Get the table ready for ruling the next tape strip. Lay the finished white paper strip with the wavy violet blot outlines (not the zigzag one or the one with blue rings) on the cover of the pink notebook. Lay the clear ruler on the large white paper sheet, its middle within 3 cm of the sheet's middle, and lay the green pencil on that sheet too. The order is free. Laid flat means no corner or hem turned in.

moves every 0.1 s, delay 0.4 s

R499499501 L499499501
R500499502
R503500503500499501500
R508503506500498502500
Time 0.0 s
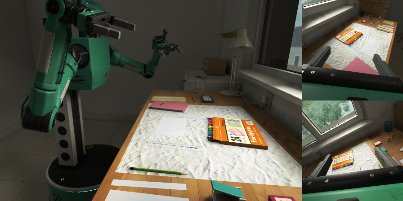C515 R482487406594528480472524407110e399558419 L533511557534537413406515470110e495551673

R515506509500497504500e503495497
R521511512500496506500e506492497
R526514515499495508500e506490496
R529519517499494510500e506488495
R531524519500494511500e506486494
R532530519500494513500e506486494
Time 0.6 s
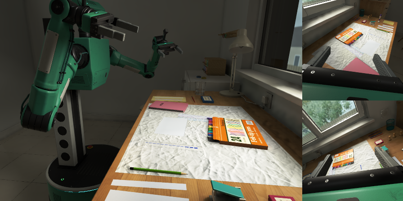C515 R485489408593531482474524406110e399557418 L533511557534537413406515470110e495551673

R532534519499494514500e505483493
R529539518499495515500e503481493
R525543517499496516500e504482494
R521547514499496517500e503483494
R516550510499497517500e504484495
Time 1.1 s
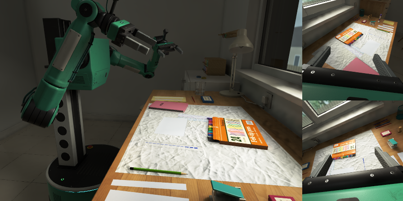C515 R501501416587548491480519404110e402551415 L533511557534537413406515470110e495551673

R510551506499499516500e501484495
R505550503499500516500e499483495
R500549499498500516500e500485496
R496546496498501515500e500487497
R493543495499502513500e499489497
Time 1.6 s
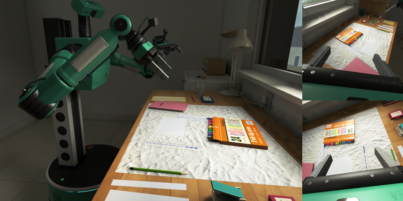C515 R514525423569572496482512402110e404542412 L534511557534537413406515470110e495551673

R491537494499502511500e499491498
R490531493499502510500e498492498
R490524494499501508500e500494499
R491518495499501506500e499496499
R494511498499501504500
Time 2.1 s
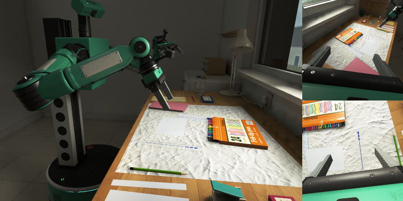C515 R515551422547588494478505402110e402533410 L534511557534537413406515470110e495551673

R497503499
hold
hold
hold
hold
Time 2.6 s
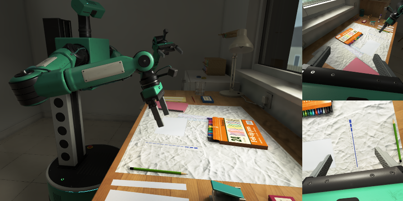C515 R510564419535593492476500403110e401530409 L533511557534537413406515470110e495551673

hold
R499498502
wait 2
R499499501500500500460
R502505500500500500460
R506512498500500500460
R509519497500500500460
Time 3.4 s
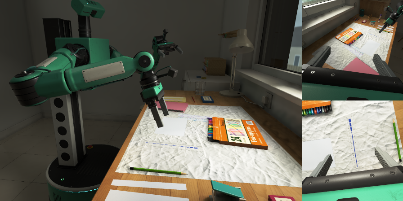C515 R510564419535593491476500403110e401530409 L533511557534537413406515470110e495551673

R511521497500500500460
R511523497500500500463
R511523498
R510524498
R508523498
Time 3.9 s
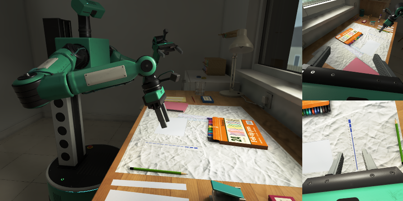C515 R513568418535593492476500403037e403533410 L533511557534537413406515470110e495551673

R505519499
R503514500
R501510501
R500508501
R499505501
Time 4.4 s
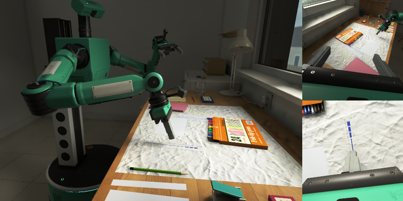C515 R518581416534594492476501403000e407539412 L534511557534537413406515470110e495551673

hold
hold
R493502502
R485501504
R475501506
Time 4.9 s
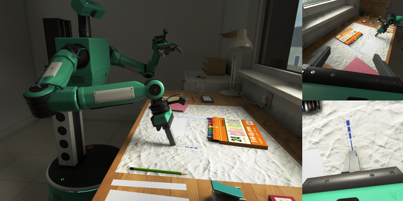C515 R519586416535593492475500403000e408541413 L533511557534537413406515470110e495551673

R469501508
R465501509
R463501509500500500500
R462501509
R462501509
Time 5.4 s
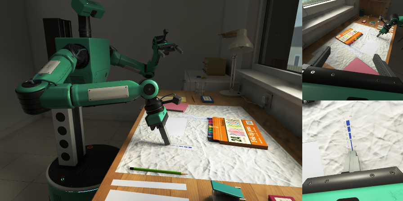C515 R513586417535593491475500403000e403538411 L534511557534537413406515470110e495551673

R464501509
R466501509500500501500
R473501507
R481501505
R489501503
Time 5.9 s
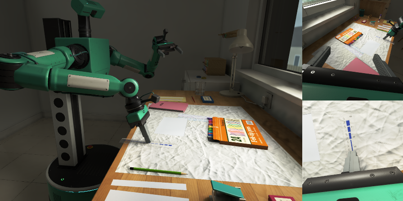C515 R495586422536593491475500403000e388517408 L533511557534537413406515470110e495551673

hold
hold
hold
R494494502500500500510
R487488504500500500540
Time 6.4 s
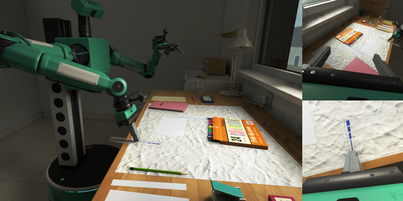C515 R485586425535593491475500403000e382499409 L533511557534537413406515470110e495551673

R475484507500500500540
R465486509500500500533
R466490508
R476493506
R487497504
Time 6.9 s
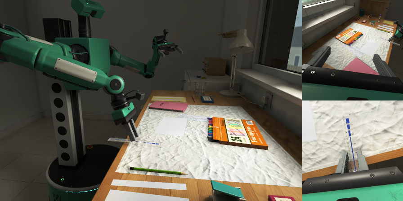C515 R482584425535593491475500403033e381495410 L534511556534537413406515470110e496551673

hold
R499499501
hold
R499499501
R498504501
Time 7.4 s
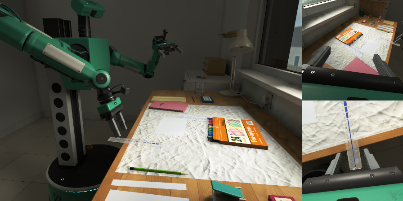C515 R470580428535593491475500403056e374477416 L533511557534537413406515470110e495551673

R498509501
R498512501
R497512501
R497511501
R499508501
R500504501
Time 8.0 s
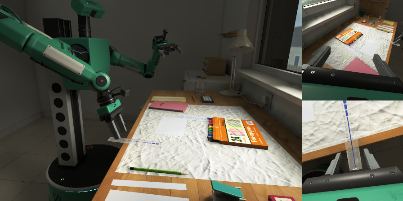C515 R469583428535593492475500403056e375478416 L533511557534537413406515470110e495551673

hold
R499499500
R499499501499500500497
R499499501
R499499501500500500497
